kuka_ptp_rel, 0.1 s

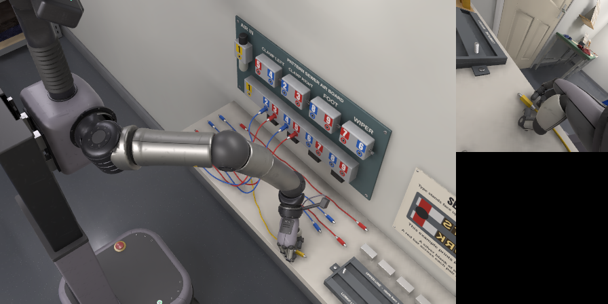R joints 107 47 9 77 102 65 0, 378 -499 -1, 13 -28 -95, -90 -43 0, 11, tips 14 23 90, 14 56 91, 5 37 62, -8 34 55. Torso joints 776. Base. Camera -143 -952 1269, 36 52 -77, 80 -60 -4

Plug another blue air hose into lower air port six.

PTP_REL {A1 1.55, A2 0.30, A3 -0.51, A4 0.91, A5 -0.24, A6 0.61, A7 -0.06}
GRIP(11.4)
